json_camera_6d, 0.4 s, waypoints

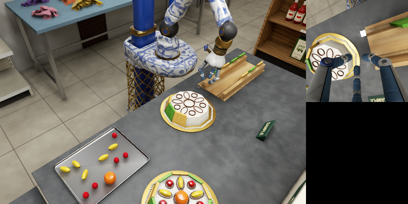R 270 -118 1157, -17 70 69, 98 20 4, 30, tips 0 -23 147, 20 12 147, -20 11 146. Base. Camera 1675, 1 -73 -69
{"arm": {"position": [0.270, -0.118, 1.157], "rotation": [0.111, -0.680, 0.725, 0.978, 0.203, 0.040], "gripper": 0.030, "thumb": [0.000, -0.023, 0.147], "index": [0.020, 0.012, 0.147], "middle": [-0.020, 0.011, 0.146]}, "base": [0.000, 0.000, 0.000]}

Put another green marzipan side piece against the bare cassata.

{"arm": {"position": [0.339, -0.176, 1.224], "rotation": [0.613, -0.537, 0.580, 0.767, 0.582, -0.272], "gripper": 0.030, "thumb": [0.000, -0.023, 0.147], "index": [0.020, 0.012, 0.147], "middle": [-0.020, 0.011, 0.146]}, "base": [0.000, 0.000, 0.000]}
